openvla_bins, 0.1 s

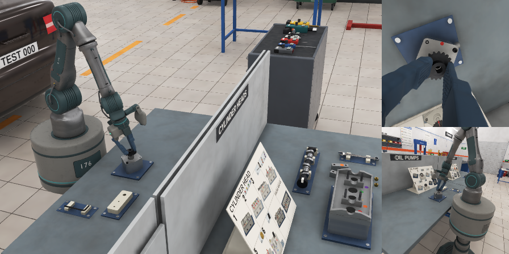R -259 94 1928, 25 78 57, 80 -50 33, 24. Base. Camera 1076, -4 -88 -46

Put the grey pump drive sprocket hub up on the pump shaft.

128 130 129 128 128 128 0 128 128 128
